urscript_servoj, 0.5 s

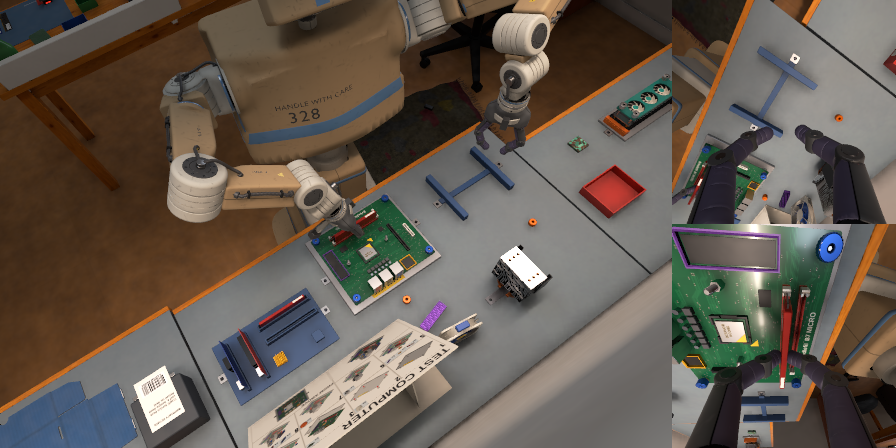R joints 109 11 -120 114 -39 8 1, 295 -36 871, -11 33 -94, -98 -20 5, 2, tips 0 -10 145, 0 9 146. L joints 140 50 -125 129 -75 25 28, 310 329 991, 0 0 -100, 71 71 0, 24, tips 0 21 146, 0 -20 146. Torso joints 469. Base. Camera 794 -205 1866, -46 11 -88, 39 92 -8
servoj([1.9073, 0.1961, -2.0914, 1.9935, -0.6845, 0.1399, 0.0229]) # right
rq_move(251) # right
set_thumb([0.000, -0.010, 0.145]) # right
set_index([0.000, 0.009, 0.146]) # right
servoj([2.4462, 0.8771, -2.1795, 2.2469, -1.3111, 0.4440, 0.4811]) # left
rq_move(206) # left
set_thumb([0.000, 0.021, 0.146]) # left
set_index([0.000, -0.020, 0.146]) # left
set_torso([0.469])
set_base([0.000, 0.000, 0.0000])

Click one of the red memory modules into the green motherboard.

servoj([1.9079, 0.1960, -2.0903, 1.9940, -0.6845, 0.1399, 0.0241]) # right
rq_move(234) # right
set_thumb([0.000, -0.014, 0.146]) # right
set_index([0.000, 0.013, 0.146]) # right
set_base([0.000, 0.000, 0.0002])
